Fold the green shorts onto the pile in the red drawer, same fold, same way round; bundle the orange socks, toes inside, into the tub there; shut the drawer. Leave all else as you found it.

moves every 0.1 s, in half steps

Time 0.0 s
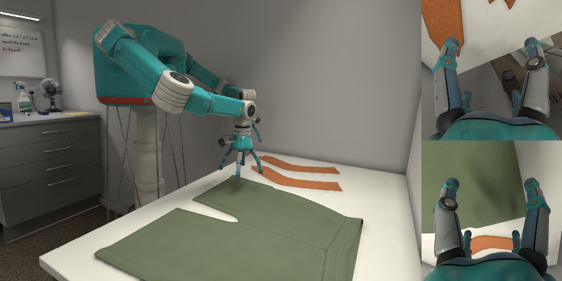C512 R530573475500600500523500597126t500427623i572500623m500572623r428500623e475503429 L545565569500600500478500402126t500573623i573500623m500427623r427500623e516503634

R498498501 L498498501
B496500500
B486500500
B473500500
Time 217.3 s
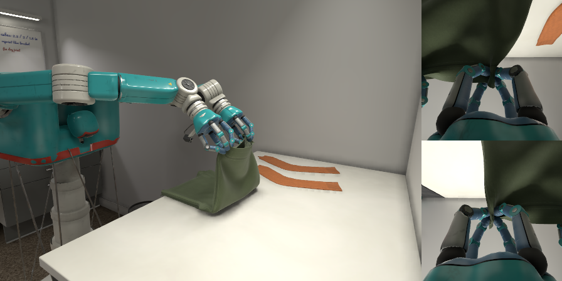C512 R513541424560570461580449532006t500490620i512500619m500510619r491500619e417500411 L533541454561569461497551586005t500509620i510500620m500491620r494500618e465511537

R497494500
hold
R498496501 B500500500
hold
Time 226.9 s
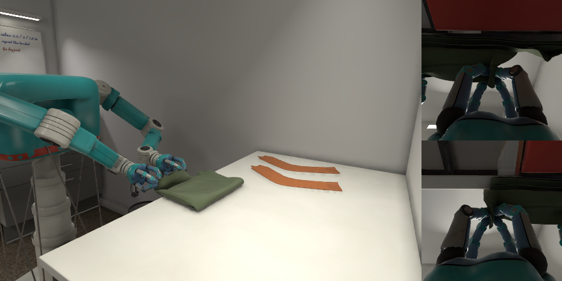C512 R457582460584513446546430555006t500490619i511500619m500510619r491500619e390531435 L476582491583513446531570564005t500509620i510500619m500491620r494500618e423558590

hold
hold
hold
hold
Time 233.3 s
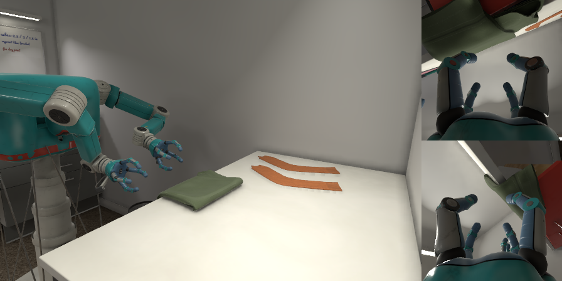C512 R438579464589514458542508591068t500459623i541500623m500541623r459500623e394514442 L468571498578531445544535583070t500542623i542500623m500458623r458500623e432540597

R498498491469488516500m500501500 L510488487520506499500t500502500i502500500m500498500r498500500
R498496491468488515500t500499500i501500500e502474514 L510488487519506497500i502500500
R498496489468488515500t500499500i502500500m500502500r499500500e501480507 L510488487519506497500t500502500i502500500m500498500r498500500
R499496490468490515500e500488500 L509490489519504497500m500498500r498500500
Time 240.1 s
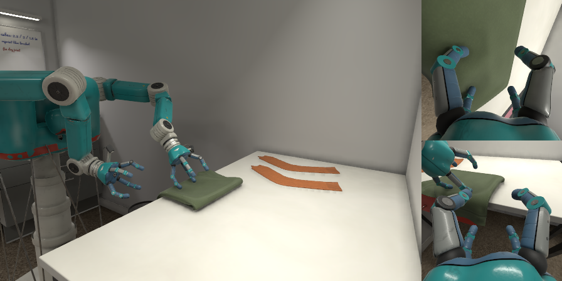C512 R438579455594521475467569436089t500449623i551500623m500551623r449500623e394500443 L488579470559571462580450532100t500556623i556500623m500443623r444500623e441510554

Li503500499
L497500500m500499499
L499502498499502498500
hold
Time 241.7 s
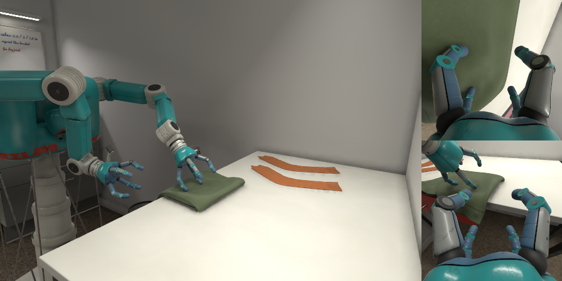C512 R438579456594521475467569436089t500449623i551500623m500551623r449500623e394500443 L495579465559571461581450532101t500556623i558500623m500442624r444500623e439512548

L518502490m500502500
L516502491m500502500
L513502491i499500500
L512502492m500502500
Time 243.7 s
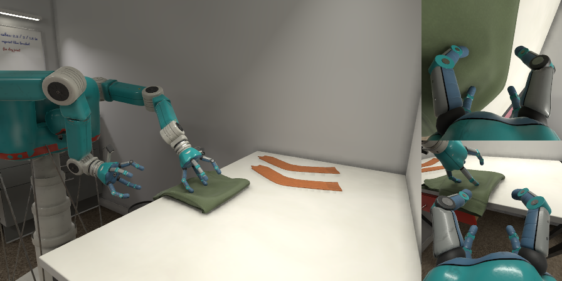C512 R438579455594521475467569436089t500449623i551500623m500551623r449500623e394500443 L499579463559571461581450532099t500556623i557500623m500444623r444500623e437515543

hold
hold
L500496500
L498490501t500499500i499500500m500501500
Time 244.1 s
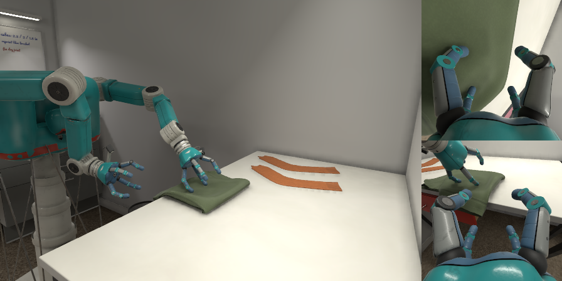C512 R438579455594521475467569436089t500449623i551500623m500551623r449500623e394500443 L499579463559571461581450532099t500556623i557500623m500444623r444500623e437514543

L497482503499498498500m500501500r501500500
L495474504497498497500m500501500r499500500
L492464507497500497500t500495500i493500500m500507500r506500500
L492462509497500497500t500498500i498500500m500502500r502500500
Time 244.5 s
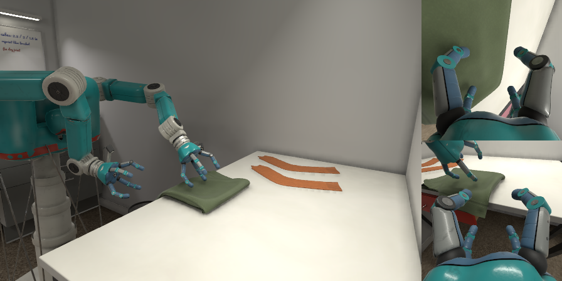C512 R438579455594521475467569436089t500449623i551500623m500551623r449500623e394500443 L498573464561569461580449533093t500554623i553500623m500447623r446500623e438511546

L490468513497500497500t500494500i490500500m500510500r510500500
L487478519496500495500t500499500i501500500m500499500r501500500
L487486527496500493500t500497500i493500500m500507500r507500500
L484494537496500493500t500501500i502500500m500498500r499500500
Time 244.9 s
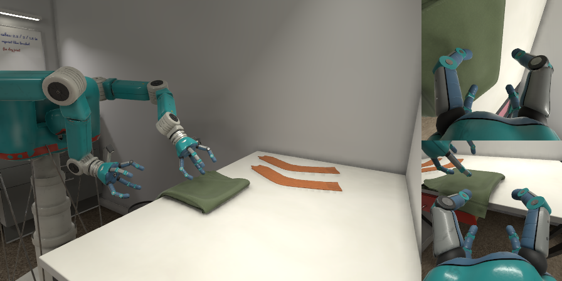C512 R438579455594521475467569436089t500449623i551500623m500551623r449500623e394500443 L496570469563566459577447534086t500551623i549500623m500451623r451500624e441508553

L485496547495500494500e510492555
L484496556495500494500i501500500m500499500r499500500
L485498563496500493500t500499500
L486498567495500491500r499500500
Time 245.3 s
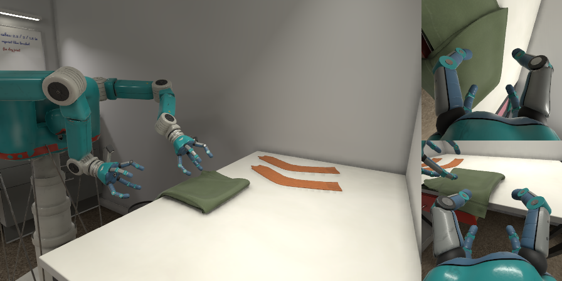C512 R438579455594521475467569436089t500449623i551500623m500551623r449500623e394500443 L493570481567561457574444536088t500551623i550500623m500450623r450500624e443507566

L490496569495500491500t500493500i491500500m500508500r508500500
L489498570495500494500t500496500i497500500m500503500r502500500
L489498567495500494500t500494499i491500499m500509499r509500499
L491498566495500491500t500487498i481500497m500519497r519500497
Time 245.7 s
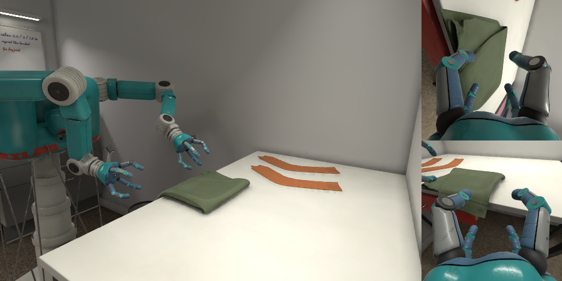C512 R438579455594521475467569436089t500449623i551500623m500551623r449500623e394500443 L491570496570555455571441539075t500545623i543500623m500457623r456500623e442508582

L491498560495500491500t500499500i498500500m500502500r502500500
L490500559496500493500t500501501i504500501m500496501
L490506559495500494500t500505501r491500501
L488512557495500494500t500501500i504500500m500496500r497500500e482514552
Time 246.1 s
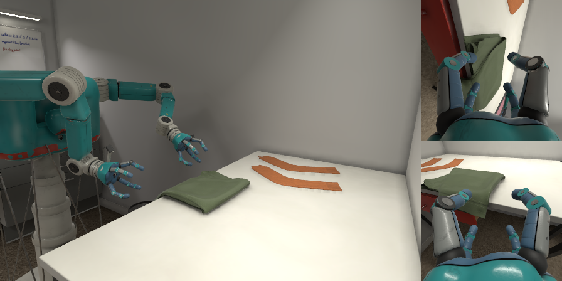C512 R438579455594521475467569436089t500449623i551500623m500551623r449500623e394500443 L489571509573550453568439541073t500544623i543500623m500457623r457500623e439511596

L488518557496500493500t500499500e480514551
L487522556496500493500t500499500m500501500e479518547
L487528556495500494500t500495499i492500499m500508499r508500499
L488530557495500494500t500497500i497500500m500503500r503500500
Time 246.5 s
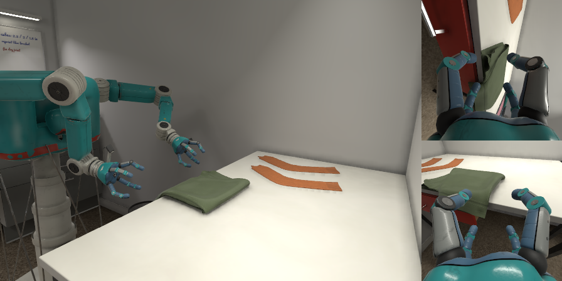C512 R438579455594521475467569436089t500449623i551500623m500551623r449500623e394500443 L487577521575544451565437543067t500541623i540500623m500460623r460500623e435515606

L490534556496500493500t500492499i489500499m500511499r511500499
L492538552495500491500t500498500i500500501m500500501r501500500
L496538548495500491500t500496499i494500499m500506499r506500499
L501540547495500494500t500500501i501500500m500499500r499500500
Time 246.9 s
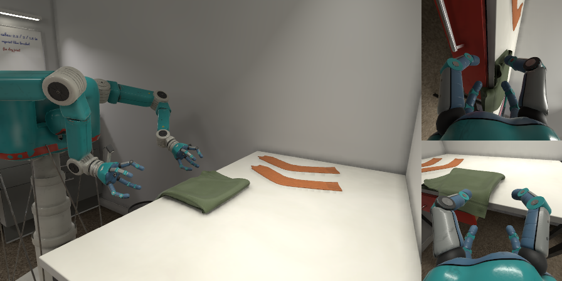C512 R438579455594521475467569436089t500449623i551500623m500551623r449500623e394500443 L486585532578538450561435545058t500536622i535500623m500465623r465500622e429522615

L505538543495500494500i501500500m500499500
L510540539496498493500i500500501m500499501r499500501
L513540534496498493500t500499500i501500501r499500501
L515540530496500495500i499500500m500501500e489530502
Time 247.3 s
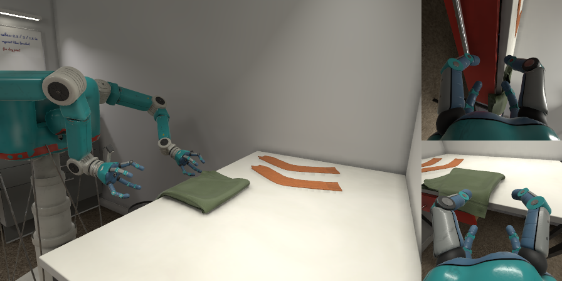C512 R438579455594521475467569436089t500449623i551500623m500551623r449500623e394500443 L489594541580533449558433547059t500536623i536500623m500464623r464500623e424530618

L516542528496500495500e492530497
L518544527498500494500t500499500m500502500r501500500
L516544525498500494500m500501500
L514540522496500495500i499500500m500501500r502500500
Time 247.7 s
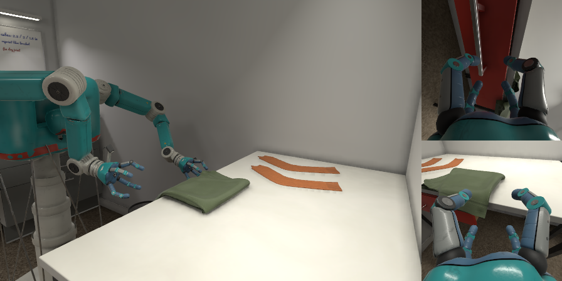C512 R438579455594521475467569436089t500449623i551500623m500551623r449500623e394500443 L493604546580529448555432549056t500535623i535500623m500466623r464500623e422537617

L511534516t500499500r501500500
L510528512497498497500
L509524511
L506520510500500497500r501500500
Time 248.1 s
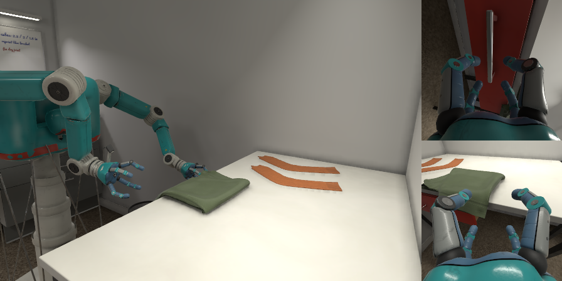C512 R438579455594521475467569436089t500449623i551500623m500551623r449500623e394500443 L495611549581526448554432550056t500535623i534500623m500466623r465500623e420543615

L505512506
L504506505
L501502502
hold
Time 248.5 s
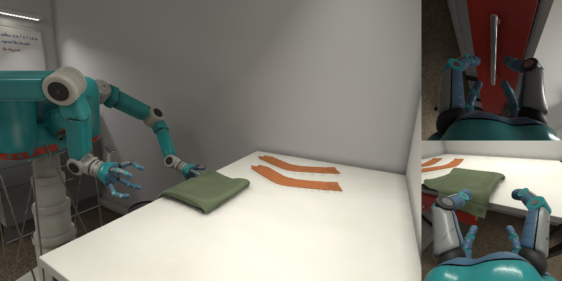C512 R438579455594521475467569436089t500449623i551500623m500551623r449500623e394500443 L496613549581526448554432550056t500535623i534500623m500466623r466500623e420545614

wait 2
L502498499
L507498496
L513500491
L519500489
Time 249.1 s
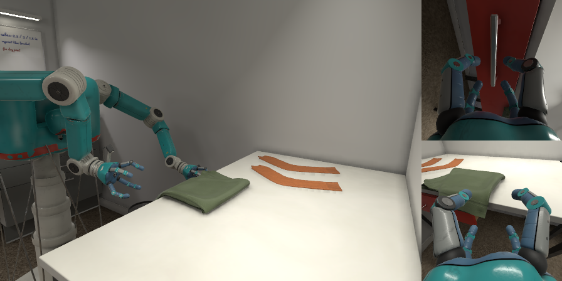C512 R438579455594521475467569436089t500449623i551500623m500551623r449500623e394500443 L498613548581526448554432550056t500535623i534500623m500466623r466500623e421546612

L524502485
L527504485
L527504485
L527504485t500496500i496500500m500504500r505500500
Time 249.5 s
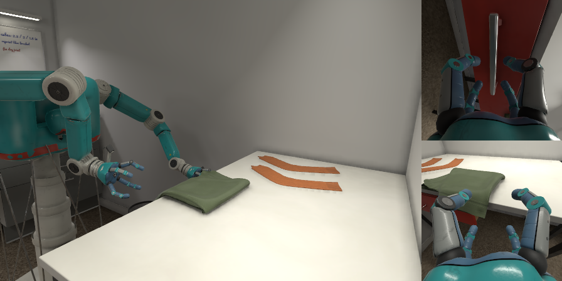C512 R438579455594521475467569436089t500449623i551500623m500551623r449500623e394500443 L503614545581526447554432550056t500535623i534500623m500466623r466500623e423548606

L525502486t500495500m500505500
L521502487t500495500i496500500
L515502490t500493498i491500498m500510497r510500497
L509500495t500499500i498500500m500501500r501500500
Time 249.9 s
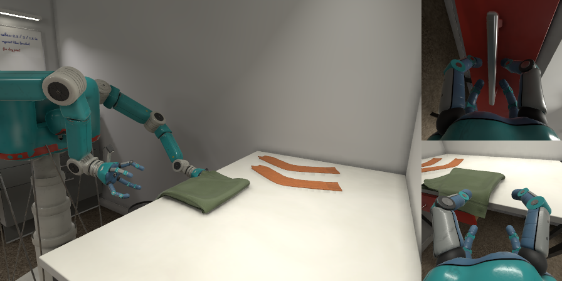C512 R438579455594521475467569436089t500449623i551500623m500551623r449500623e394500443 L508615542581526447554432550044t500529623i529500623m500471623r472500623e425550601

L503498497
hold
hold
Lt500496500i497500500m500504500r504500500
Lt500495500i496500500m500505500r505500500
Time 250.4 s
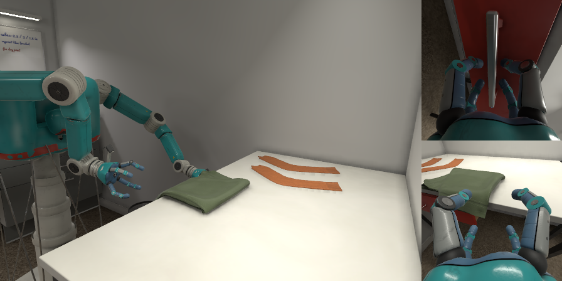C512 R438579455594521475467569436089t500449623i551500623m500551623r449500623e394500443 L509615542581526447554432550044t500528623i528500623m500471623r472500623e425550600

Lt500495500r505500500
Lt500495500i496500500m500505500r505500500
Lt500495500i496500500m500505500r505500500
Lt500495500i496500500m500505500r505500500
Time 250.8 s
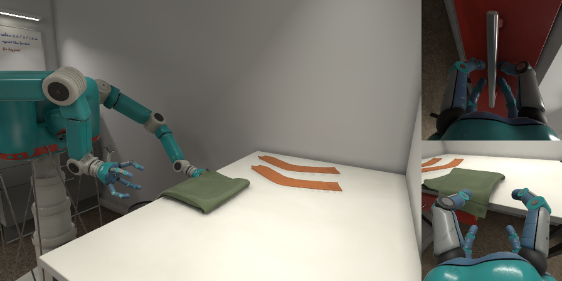C512 R438579455594521475467569436089t500449623i551500623m500551623r449500623e394500443 L509615542581526448554432550031t500522623i524500623m500477623r478500623e425550600

Lt500495500i496500500m500505500r505500500
Lt500495500i496500500m500505500r505500500
Lt500495500i496500500m500505500r506500500
Lt500495500i496500500m500505500r506500500
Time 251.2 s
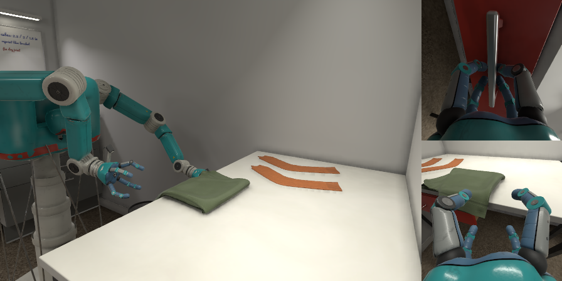C512 R438579455594521475467569436089t500449623i551500623m500551623r449500623e394500443 L509615542581526448554432550020t500516623i519500623m500483623r483500624e425550600

Lt500495500i496500500m500505500r506500500
Li496500501m500505500r506500500
Lt500501500i496500501m500505500r506500500
Li495500500m500506500r506500500
